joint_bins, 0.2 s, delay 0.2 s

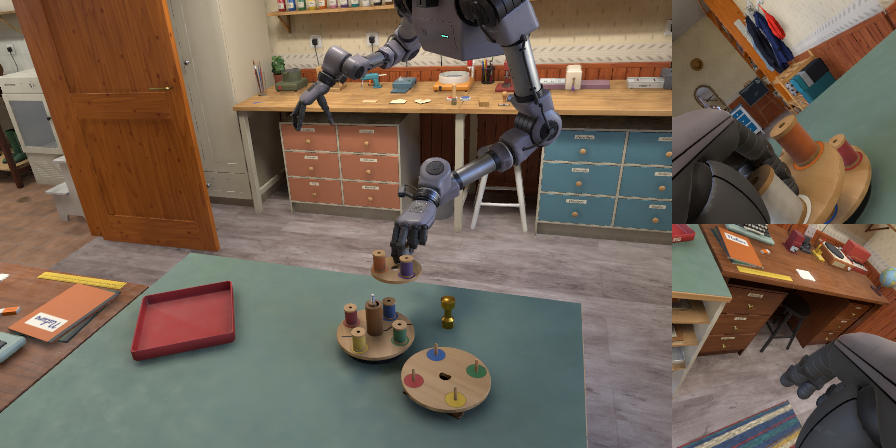R joints -33 53 139 18 -62 43, 350 -360 276, 0 0 -100, 100 0 0, 96, tips 15 -12 123, 26 105 124, 5 106 125, -16 106 122, -40 102 103. L joints -29 -2 101 -66 -40 80, 339 343 130, 28 28 -92, -69 -61 -39, 29, tips 15 -24 124, 22 -68 125, 5 -68 125, -12 -43 56, -28 -40 51. Torso joints 631. Base. Camera 747 1323 763, -22 -86 -45, -95 29 -9

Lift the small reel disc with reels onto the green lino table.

129 126 128 128 127 126 255 128 128 128 128 128 128 128 128 128 128 128 128 128 128 128 118 130 112 88 144 169 37 128 128 128 128 128 128 128 128 128 128 128 128 128 128 128 128 128 128 128
